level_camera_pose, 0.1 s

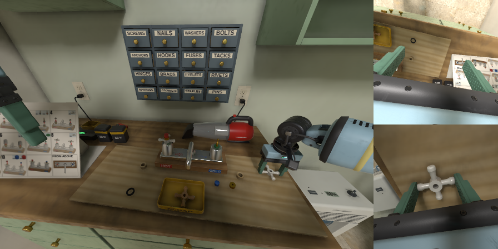R 338 430 323, 0 100 0, -99 0 13, 67. L -315 131 173, 0 100 0, -99 0 12, 110. Base. Head 7 32. Camera 454, 0 54 84, 100 0 0
R585607331500600500401500513067 L421533293500600500401500512110 B500500500 E500500

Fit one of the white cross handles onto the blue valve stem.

R585605331500600500401500513059
